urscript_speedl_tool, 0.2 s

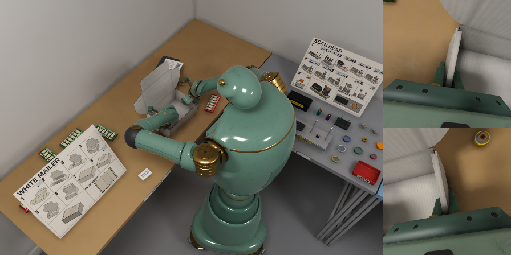R -33 1415 1223, -38 87 31, 63 0 78, 9. L -184 1416 1049, -38 87 31, 63 0 78, 15. Base. Camera 2301, 0 81 59, 100 0 0

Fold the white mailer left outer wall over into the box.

speedl(in_tool([0.001, 0.001, 0.003, -0.02, 0.01, 0.00]), a=5) # right
rq_move(181) # right
speedl(in_tool([0.003, -0.001, 0.000, -0.01, -0.02, 0.00]), a=5) # left
rq_move(191) # left
set_base([0.000, 0.000, 0.00])
